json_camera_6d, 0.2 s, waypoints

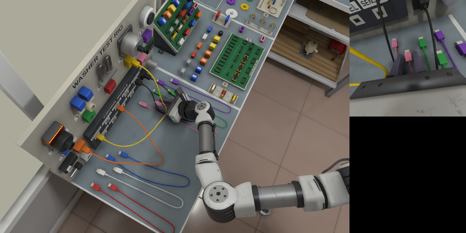R -60 -51 1190, -76 -17 62, 48 -79 38, 27. Camera 1095, 9 -39 -92
{"arm": {"position": [-0.060, -0.051, 1.190], "rotation": [-0.428, -0.591, -0.684, 0.482, -0.789, 0.380], "gripper": 0.027}}

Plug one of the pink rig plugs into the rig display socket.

{"arm": {"position": [-0.061, -0.051, 1.190], "rotation": [-0.437, -0.586, -0.683, 0.470, -0.796, 0.382], "gripper": 0.000}}
